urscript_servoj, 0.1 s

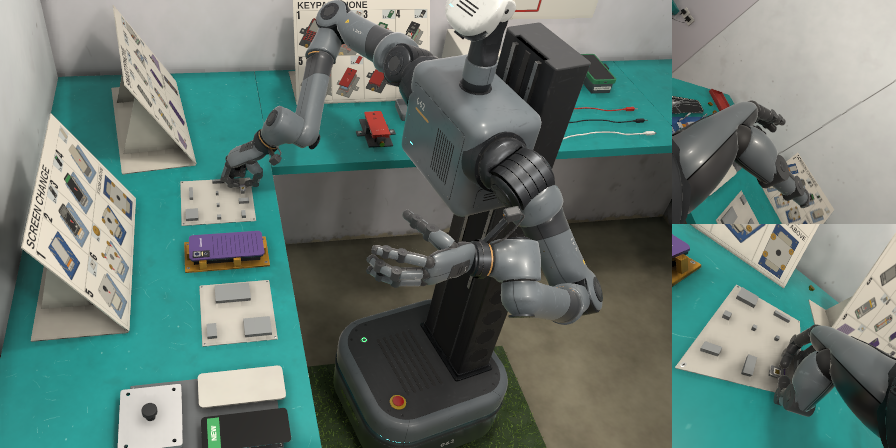R joints 26 88 -60 135 25 -69 103, 471 -304 12, -2 1 -100, 87 -49 -2, 3, tips 17 32 107, 25 59 109, 6 44 68, -13 41 60. L joints -28 25 49 139 -82 44 -123, 393 318 380, 60 -79 10, -80 -60 -1, 96, tips 17 13 122, 29 -106 124, 6 -107 125, -18 -107 121. Torso joints 593. Base. Camera 855 1019 1164, -33 -66 -68, -92 39 7
servoj([0.4516, 1.5409, -1.0477, 2.3532, 0.4298, -1.2089, 1.8009]) # right
rq_move(247) # right
set_thumb([0.017, 0.032, 0.107]) # right
set_index([0.025, 0.059, 0.109]) # right
set_middle([0.006, 0.044, 0.068]) # right
set_ring([-0.013, 0.041, 0.060]) # right
servoj([-0.4844, 0.4445, 0.8560, 2.4341, -1.4306, 0.7601, -2.1409]) # left
rq_move(0) # left
set_thumb([0.017, 0.013, 0.122]) # left
set_index([0.029, -0.106, 0.124]) # left
set_middle([0.006, -0.107, 0.125]) # left
set_ring([-0.018, -0.107, 0.121]) # left
set_torso([0.593])
set_base([0.000, 0.000, 0.0000])

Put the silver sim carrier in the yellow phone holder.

servoj([0.4790, 1.5366, -1.0306, 2.3802, 0.4671, -1.2523, 1.7918]) # right
rq_move(255) # right
set_thumb([0.018, 0.035, 0.106]) # right
set_index([0.025, 0.055, 0.108]) # right
set_middle([0.006, 0.044, 0.069]) # right
set_ring([-0.013, 0.040, 0.061]) # right
servoj([-0.4840, 0.4445, 0.8557, 2.4330, -1.4302, 0.7603, -2.1417]) # left
